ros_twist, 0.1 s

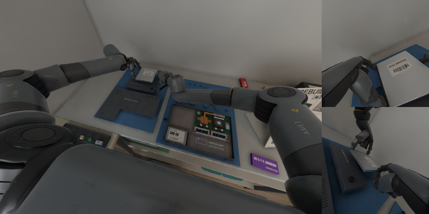R 626 157 40, 27 20 -94, 77 55 33, 0, tips 35 77 94, 30 110 120, 6 40 65, -13 38 60. L 666 350 60, 1 -20 -98, -99 -11 1, 55, tips 16 2 123, 28 -95 125, 6 -44 75, -13 -40 67. Base. Head 15 57. Camera 118 19 556, 53 15 -84, 27 -96 0

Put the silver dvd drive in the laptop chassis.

right_twist: {linear: {x: -0.030, y: -0.036, z: -0.002}, angular: {x: 0.00, y: 0.00, z: 0.00}}
right_gripper: {position: 0.000}
right_thumb: {thumb_x: 0.000, thumb_y: 0.000, thumb_z: 0.000}
right_index: {index_x: 0.000, index_y: 0.000, index_z: 0.000}
right_middle: {middle_x: 0.000, middle_y: 0.000, middle_z: 0.000}
right_ring: {ring_x: 0.000, ring_y: 0.000, ring_z: 0.000}
left_twist: {linear: {x: -0.030, y: -0.040, z: 0.000}, angular: {x: 0.00, y: 0.00, z: 0.00}}
left_gripper: {position: 0.055}
left_thumb: {thumb_x: 0.000, thumb_y: 0.000, thumb_z: 0.000}
left_index: {index_x: 0.000, index_y: 0.000, index_z: 0.000}
left_middle: {middle_x: 0.000, middle_y: 0.000, middle_z: 0.000}
left_ring: {ring_x: 0.000, ring_y: 0.000, ring_z: 0.000}
cmd_vel: {linear: {x: 0.000, y: 0.000}, angular: {z: 0.00}}
head: {pan: 0.00, tilt: 0.00}
